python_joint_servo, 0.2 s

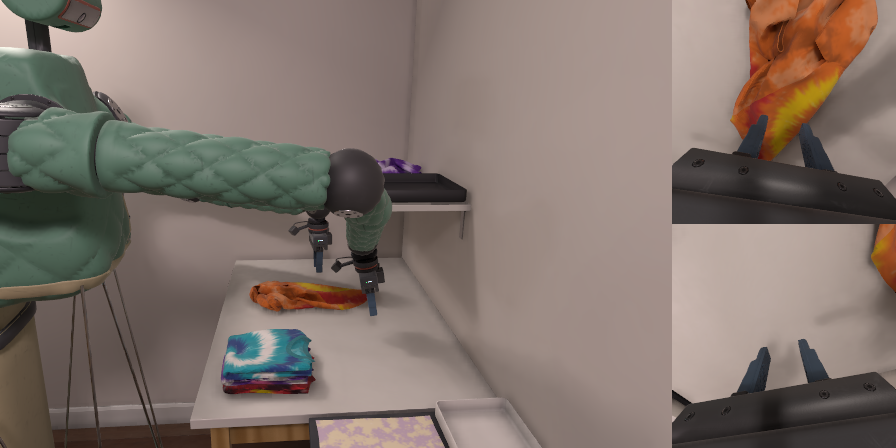R joints 86 8 -117 84 -103 60 -87, 790 140 871, 18 0 -98, 17 99 3, 40. L joints 30 59 -43 108 61 -90 37, 675 418 898, 1 0 -100, 0 100 0, 44. Torso joints 824. Base. Camera 443 -1068 1472, 19 94 -27, 98 -19 2
right.servo_j([1.503, 0.140, -2.048, 1.464, -1.800, 1.040, -1.523])
right.gripper.move(0.040)
left.servo_j([0.531, 1.024, -0.756, 1.890, 1.073, -1.568, 0.649])
left.gripper.move(0.044)
torso.move(0.824)
base.move(0.000, 0.000, 0.000)

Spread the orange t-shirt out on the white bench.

right.servo_j([1.503, 0.140, -2.048, 1.463, -1.799, 1.040, -1.524])
left.servo_j([0.532, 1.023, -0.759, 1.892, 1.067, -1.572, 0.651])
